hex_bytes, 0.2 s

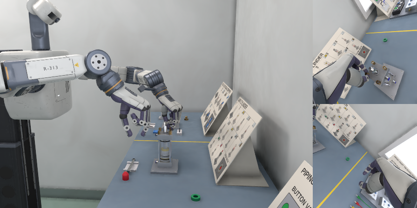R -60 244 784, 0 100 0, 100 0 9, 12, tips 15 28 124, 16 66 126, 7 44 74, -10 40 66, -22 39 60. L 58 342 1166, 0 100 0, -78 0 63, 0, tips 15 -37 124, 17 -57 125, 7 -43 68, -10 -40 60, -21 -40 55. Base. Camera 517, 0 20 98, 100 1 0

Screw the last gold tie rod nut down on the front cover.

800800800800800800DFF8008008008008008008008008008008008008008008008068017F380D7FBBE7FFF8008008008008008008028007F38017F47ED8018007EE800800800
